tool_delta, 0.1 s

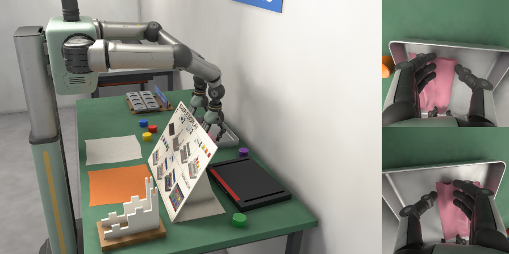R 108 768 1502, -4 100 -2, -96 -4 -29, 30, tips 0 -25 145, 23 23 147, 0 23 147, -23 23 147. L 47 767 1695, -3 100 -1, 96 3 29, 36, tips 0 27 145, 23 -26 147, 0 -26 147, -23 -26 147. Base. Camera 1617, 0 43 90, 100 -1 0

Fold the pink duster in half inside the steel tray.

R500500505500500500501t500500500i500500500m500500500r500500500 L500500505500500500500t500500500i500500500m500500500r500499500
